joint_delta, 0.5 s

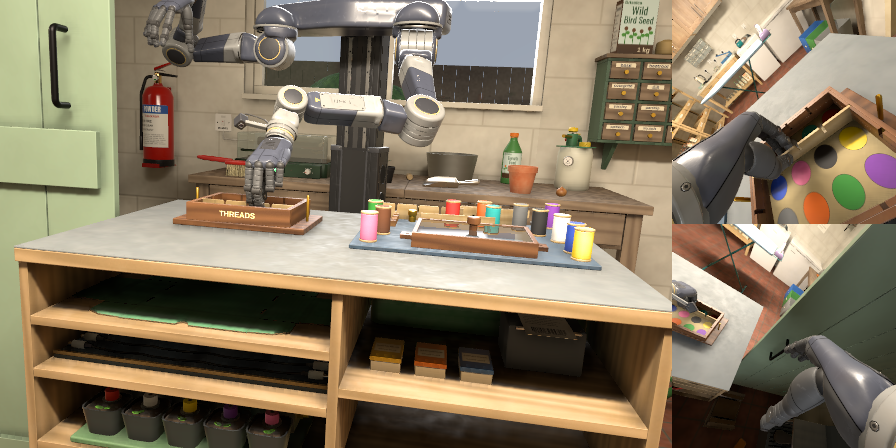R joints 79 94 -47 113 89 -97 34, 404 -312 1280, 0 0 -100, 100 0 0, 96, tips 15 -12 123, 21 106 124, 4 106 125, -13 107 122, -28 104 102. L joints 15 53 -75 72 13 -71 65, 613 47 945, 9 2 -100, -99 -12 -9, 0, tips 15 -41 124, 24 -54 125, 5 -53 125, -10 -43 56, -22 -42 51. Torso joints 688. Base. Camera 1567 587 1115, -92 -36 -18, -37 93 5

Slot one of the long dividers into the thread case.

L500500499499500501500506t500505500i500496501m500495500r500500500l500500500 B500500500
